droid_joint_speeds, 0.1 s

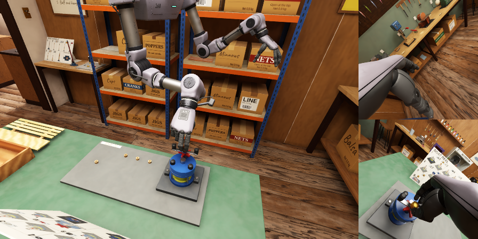R joints 1 -4 89 -44 -79 75, 436 -355 174, 2 -8 -100, 32 -94 8, 18, tips 14 30 124, 22 64 125, 5 63 125, -12 41 57, -28 40 52. L joints 16 13 113 12 -92 5, 530 326 354, 0 0 -100, -100 0 0, 96, tips 15 12 123, 26 -105 124, 5 -106 125, -16 -106 122, -40 -102 103. Torso joints 668. Base. Camera 679 -793 612, -45 71 -55, 83 55 4

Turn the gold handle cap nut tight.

[-0.47, 0.44, 0.65, 1.22, 0.94, -1.74, 0.79, 0.010, -0.007, 0.000, 0.002, 0.011, 0.000, 0.000, 0.000, 0.000, 0.000, 0.000, 0.030, 0.000, 0.000, 0.020, 0.00, -0.01, -0.01, -0.01, 0.00, 0.00, 0.00, 0.000, 0.000, 0.000, 0.000, 0.000, 0.000, 0.000, 0.000, 0.000, 0.000, 0.000, 0.000, 0.000, 0.000, 0.000, 0.000, 0.000, 0.000, 0.00]
